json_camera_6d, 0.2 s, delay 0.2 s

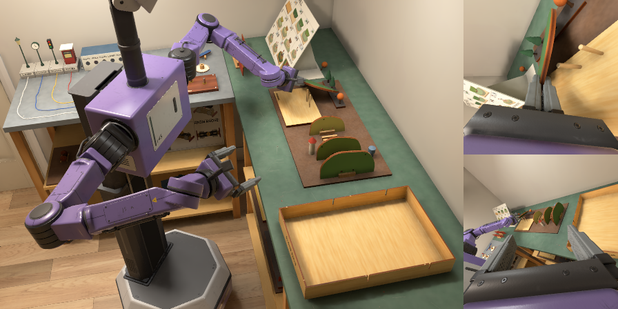R 27 30 1205, 65 -28 71, 61 74 -27, 94. L 289 -305 1961, 67 -2 74, -28 92 28, 8. Base. Camera 2053, -6 -74 -67
{"right": {"position": [0.027, 0.030, 1.205], "rotation": [0.448, -0.612, -0.651, 0.613, 0.741, -0.274], "gripper": 0.094}, "left": {"position": [0.289, -0.305, 1.961], "rotation": [0.687, 0.392, -0.612, -0.275, 0.920, 0.280], "gripper": 0.008}, "base": [0.000, 0.000, 0.000]}

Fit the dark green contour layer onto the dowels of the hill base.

{"right": {"position": [0.026, 0.030, 1.205], "rotation": [0.448, -0.613, -0.652, 0.613, 0.740, -0.275], "gripper": 0.094}, "left": {"position": [0.256, -0.315, 1.920], "rotation": [0.471, 0.500, -0.727, -0.169, 0.860, 0.481], "gripper": 0.000}, "base": [0.000, 0.000, 0.000]}
